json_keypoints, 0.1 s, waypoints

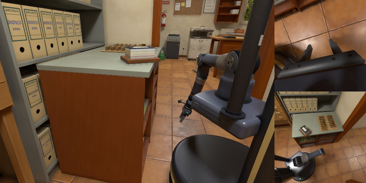R 528 -102 229, 20 28 -94, 82 -58 0, 60. Base. Camera -420 722 968, 85 -36 -38, -39 -92 1
{"arm": {"points": [504.4, -136.3, 341.8, 495.6, -79.1, 229.2, 561.2, -125.5, 229.2]}, "base": [0.0, 0.0, 0.000]}

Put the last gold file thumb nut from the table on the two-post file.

{"arm": {"points": [503.9, -136.2, 323.9, 495.1, -79.0, 211.4, 560.7, -125.4, 211.4]}, "base": [0.8, 0.0, 0.000]}
